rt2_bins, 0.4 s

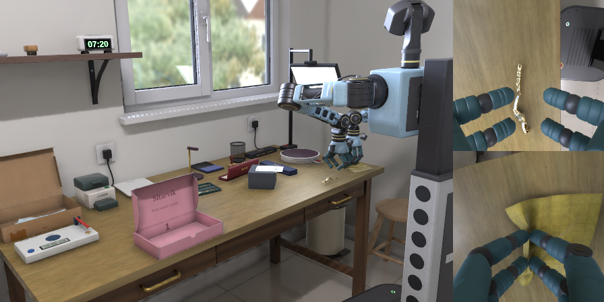R 456 -168 26, 0 0 -100, -100 1 0, 0, tips 19 -7 131, 19 9 132, -19 7 132, -19 -8 132. L 348 36 46, 0 0 -100, -100 -7 0, 26, tips 19 21 109, 19 -21 109, -19 -21 109, -19 21 109. Base. Camera -896 1318 584, 84 -48 -25, -51 -86 -3

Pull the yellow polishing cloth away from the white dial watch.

0 114 129 139 128 107 128 255 128 128 128 128 128 128 128 128 128 128 128 128 128 128 128 128 128 128 196 128 128 128 128 128 128 128 128 128 128 128 128 128 128 128
